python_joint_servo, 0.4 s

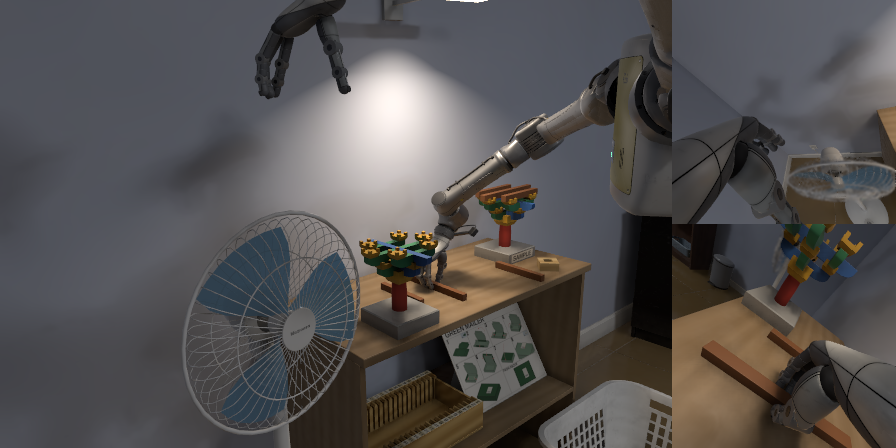R joints 35 65 -68 67 133 -36 -83, 546 -498 18, 0 0 -100, 57 82 0, 18, tips 16 33 134, 25 67 135, 7 68 135, -11 44 71. L joints -50 136 71 116 92 -63 63, 600 269 629, 0 0 -100, -100 0 0, 104, tips 9 10 133, 25 -112 135, 6 -113 135, -11 -113 131. Torso joints 886. Base. Camera 272 1029 629, 35 -90 -26, -94 -35 -5
right.servo_j([0.611, 1.132, -1.190, 1.168, 2.317, -0.632, -1.451])
right.gripper.move(0.018)
right.move_thumb(0.016, 0.033, 0.134)
right.move_index(0.025, 0.067, 0.135)
right.move_middle(0.007, 0.068, 0.135)
right.move_ring(-0.011, 0.044, 0.071)
left.servo_j([-0.865, 2.377, 1.241, 2.020, 1.604, -1.103, 1.098])
left.gripper.move(0.104)
left.move_thumb(0.009, 0.010, 0.133)
left.move_index(0.025, -0.112, 0.135)
left.move_middle(0.006, -0.113, 0.135)
left.move_ring(-0.011, -0.113, 0.131)
torso.move(0.886)
base.move(0.000, 0.000, 0.000)

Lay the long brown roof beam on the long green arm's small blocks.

right.gripper.move(0.000)
right.move_thumb(0.016, 0.040, 0.132)
right.move_index(0.025, 0.060, 0.134)
right.move_middle(0.007, 0.062, 0.134)
right.move_ring(-0.011, 0.044, 0.070)
